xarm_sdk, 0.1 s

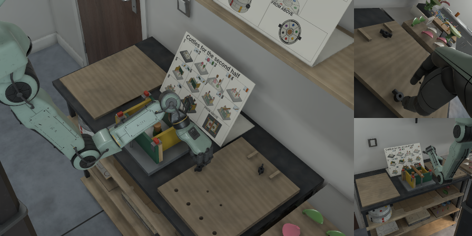R 531 -301 92, -1 -3 -100, 0 -100 3, 17, tips 20 31 149, 20 82 150, 8 52 90, -13 48 80. Camera -315 -942 1434, 51 46 -73, 67 -75 0
arm.set_servo_cartesian([530.5, -300.7, 92.3, 178.1, 0.3, -0.2])
arm.set_gripper_position(129)
arm.move_thumb(19.8, 30.6, 148.7)
arm.move_index(19.9, 82.2, 150.4)
arm.move_middle(8.0, 52.2, 89.5)
arm.move_ring(-13.4, 48.2, 80.0)

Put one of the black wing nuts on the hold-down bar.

arm.set_servo_cartesian([530.5, -300.4, 83.7, 178.0, -0.1, -2.4])
arm.set_gripper_position(130)
arm.move_thumb(19.7, 30.3, 148.7)
arm.move_index(20.1, 82.3, 150.0)
arm.move_middle(7.8, 52.4, 90.0)
arm.move_ring(-13.4, 48.5, 79.8)
